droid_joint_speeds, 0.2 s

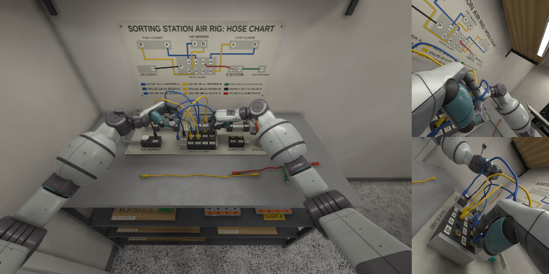R joints 45 22 -27 80 86 -64 -73, 766 -45 89, 30 40 -87, 6 90 43, 0, tips 19 52 152, 35 70 156, 9 63 153. L joints 36 40 -28 93 125 -51 -1, 652 103 235, -33 -92 -21, -91 37 -20, 0, tips 24 -45 133, 28 -66 135, 9 -56 78. Torso joints 563. Base. Head 0 45. Camera 116 0 666, 71 0 -71, 0 -100 0

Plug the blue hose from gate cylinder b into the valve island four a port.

[-0.02, 0.02, 0.00, 0.07, -0.01, 0.00, 0.05, 1.00, -0.012, -0.119, 0.037, 0.017, 0.084, 0.021, 0.004, 0.076, 0.022, -0.01, 0.01, 0.00, 0.02, 0.00, 0.01, 0.00, 1.00, 0.000, 0.000, 0.000, 0.000, 0.000, 0.000, 0.000, 0.000, 0.000, 0.001, 0.000, 0.000, 0.00, 0.00, 0.00]
